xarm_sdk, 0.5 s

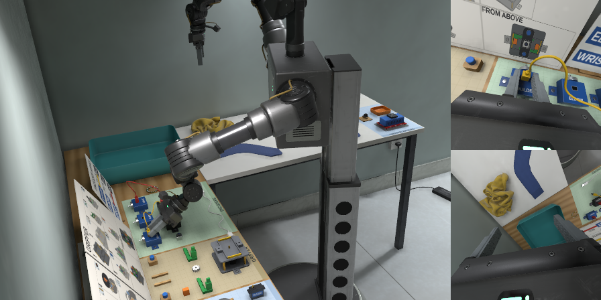R 411 -482 457, 0 0 -100, 0 100 0, 110. L 592 220 46, 76 28 -59, 35 -94 0, 25. Base. Camera 247 1624 1074, 4 -89 -46, -100 -1 -7
right.set_servo_cartesian([410.5, -482.3, 456.7, 180.0, -0.1, -180.0])
right.set_gripper_position(850)
left.set_servo_cartesian([591.9, 219.9, 45.8, 180.0, -53.9, 20.3])
left.set_gripper_position(191)
base.move(0.0, 0.0, 0.0)

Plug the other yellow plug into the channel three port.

right.set_servo_cartesian([409.7, -482.6, 456.4, 180.0, 0.0, -180.0])
left.set_servo_cartesian([585.6, 217.2, 52.6, 180.2, -53.4, 20.2])
left.set_gripper_position(232)
